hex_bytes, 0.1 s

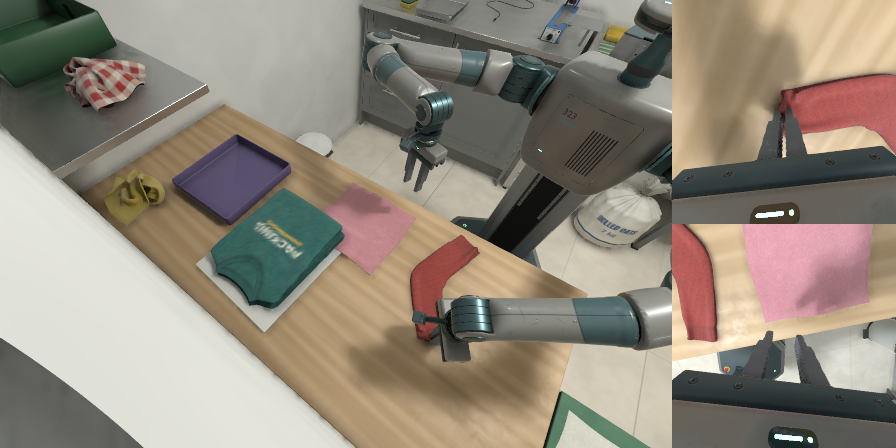R 230 696 635, 0 100 -1, -54 0 84, 38. L 248 823 199, 0 100 10, 3 -10 99, 6. Base. Camera 839, -1 82 57, 100 1 0

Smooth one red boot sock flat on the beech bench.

800800800800800800B4E800800800800800800F26800800800
